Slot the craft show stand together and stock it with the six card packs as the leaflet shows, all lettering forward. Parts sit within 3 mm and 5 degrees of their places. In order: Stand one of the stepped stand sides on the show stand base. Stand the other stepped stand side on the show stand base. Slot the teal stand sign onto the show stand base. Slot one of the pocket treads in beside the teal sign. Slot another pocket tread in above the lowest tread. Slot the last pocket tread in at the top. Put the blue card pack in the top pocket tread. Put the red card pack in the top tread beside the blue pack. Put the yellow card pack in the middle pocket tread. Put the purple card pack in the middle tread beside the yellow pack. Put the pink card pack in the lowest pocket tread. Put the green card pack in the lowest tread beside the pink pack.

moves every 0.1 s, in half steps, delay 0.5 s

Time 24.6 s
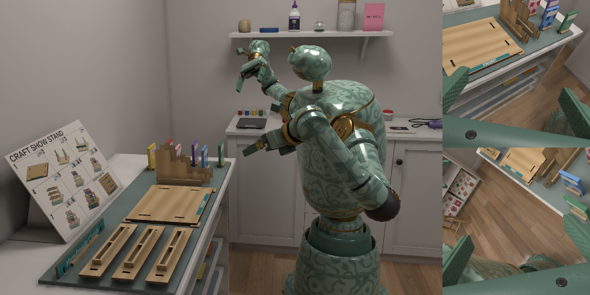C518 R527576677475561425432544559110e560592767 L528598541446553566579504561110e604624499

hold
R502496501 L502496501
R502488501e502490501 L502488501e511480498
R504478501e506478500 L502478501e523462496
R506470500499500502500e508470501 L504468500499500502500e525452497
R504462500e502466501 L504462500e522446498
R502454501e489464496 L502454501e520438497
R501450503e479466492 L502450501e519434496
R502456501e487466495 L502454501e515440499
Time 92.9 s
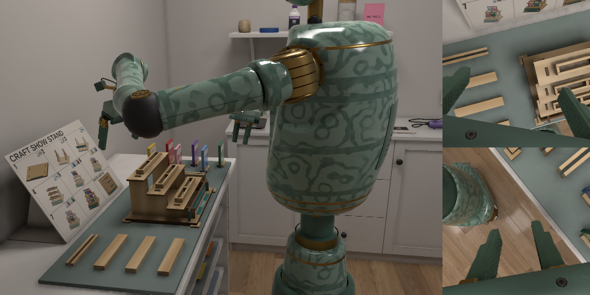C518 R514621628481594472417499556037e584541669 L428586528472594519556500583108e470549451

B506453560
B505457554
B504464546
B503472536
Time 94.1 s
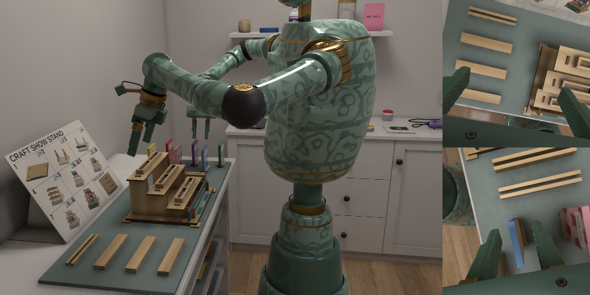C518 R478621644495594466401500515037e528541709 L444586517466594505515500599108e513549463

R513538501501502498500
R512550502
R508552501498502499483
R504544500
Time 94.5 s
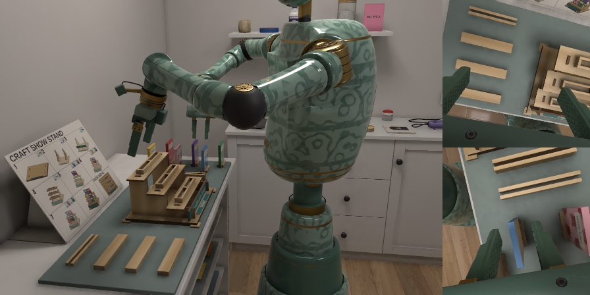C518 R478621644494594466401500515037e528541709 L444586517466594505515500599108e513549463

R502532501
R502516501
hold
hold
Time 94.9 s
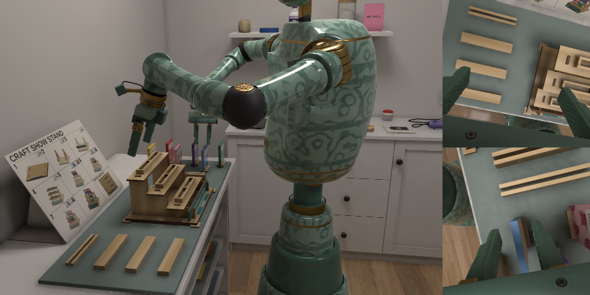C518 R481630644495594467401501516032e526544708 L444586517466594505515500599108e512549463

R500498500500500500479
hold
hold
hold
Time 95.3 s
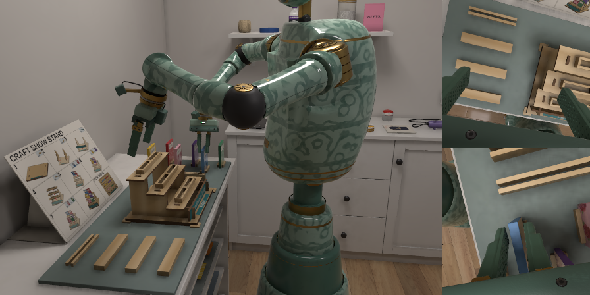C518 R481636644495594466401501517020e525545707 L444586517466594505515500599108e512549463

hold
hold
R502476501
R501452496
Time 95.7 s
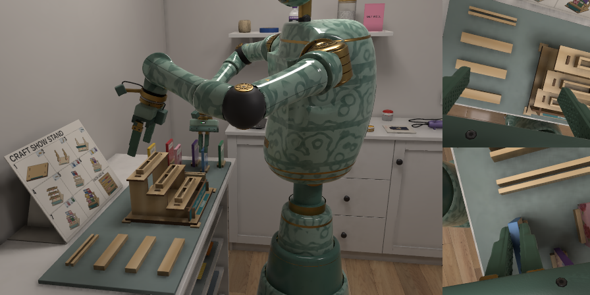C518 R481636644495594466401501517010e525545707 L444586517466594505515500599108e512549463

R496438471
R491434445
R489436427
R486438418
R486438413e434490464
R488440414
